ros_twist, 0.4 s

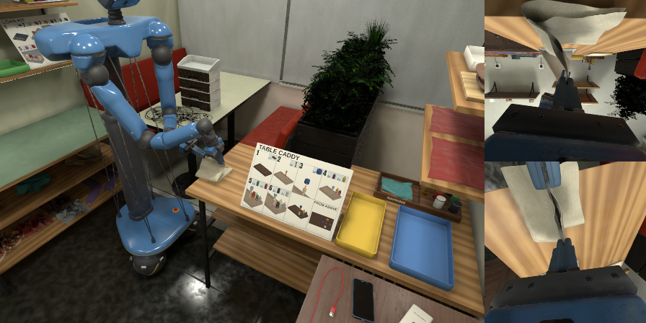R 599 -11 104, 20 27 -94, 0 96 28, 2. L 493 -12 108, 97 0 -26, 5 98 17, 2. Base. Camera 1252 -1013 915, -39 73 -56, 88 48 2

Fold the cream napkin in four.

right_twist: {linear: {x: 0.000, y: -0.001, z: 0.000}, angular: {x: 0.00, y: 0.00, z: 0.00}}
right_gripper: {position: 0.000}
left_twist: {linear: {x: 0.000, y: 0.000, z: 0.000}, angular: {x: 0.00, y: 0.00, z: 0.00}}
left_gripper: {position: 0.000}
cmd_vel: {linear: {x: 0.000, y: -0.001}, angular: {z: 0.001}}
